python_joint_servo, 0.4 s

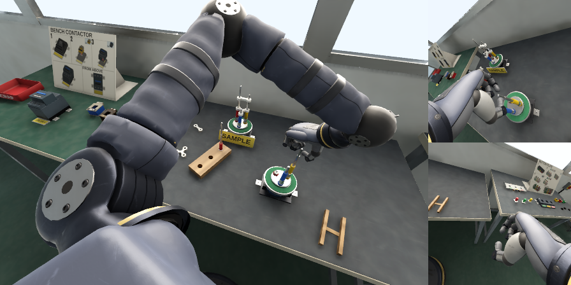R joints 25 132 -48 131 135 -19 -6, 360 -400 241, 0 26 -97, 100 0 0, 11, tips 17 28 106, 18 66 108, 6 43 74, -10 40 66, -21 39 59. L joints 112 23 -118 105 85 -98 147, 511 161 198, 1 0 -100, -33 -95 0, 6, tips 17 -32 106, 18 -63 108, 6 -43 74, -10 -40 66, -21 -39 59. Torso joints 675. Base. Head 50 47. Camera 102 60 607, 44 52 -73, 76 -65 0
right.servo_j([0.445, 2.301, -0.833, 2.281, 2.355, -0.332, -0.109])
right.gripper.move(0.011)
right.move_thumb(0.017, 0.028, 0.106)
right.move_index(0.018, 0.066, 0.108)
right.move_middle(0.006, 0.043, 0.074)
right.move_ring(-0.010, 0.040, 0.066)
right.move_little(-0.021, 0.039, 0.059)
left.servo_j([1.962, 0.407, -2.058, 1.834, 1.487, -1.716, 2.572])
left.gripper.move(0.006)
left.move_thumb(0.017, -0.032, 0.106)
left.move_index(0.018, -0.063, 0.108)
left.move_middle(0.006, -0.043, 0.074)
left.move_ring(-0.010, -0.040, 0.066)
left.move_little(-0.021, -0.039, 0.059)
torso.move(0.675)
base.move(0.000, 0.000, 0.000)
head.move(0.865, 0.818)

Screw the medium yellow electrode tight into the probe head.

right.servo_j([0.450, 2.301, -0.835, 2.280, 2.357, -0.336, -0.111])
right.move_thumb(0.017, 0.029, 0.106)
right.move_ring(-0.010, 0.040, 0.065)
left.servo_j([1.994, 0.241, -2.200, 1.505, 1.969, -1.764, 2.998])
left.gripper.move(0.007)
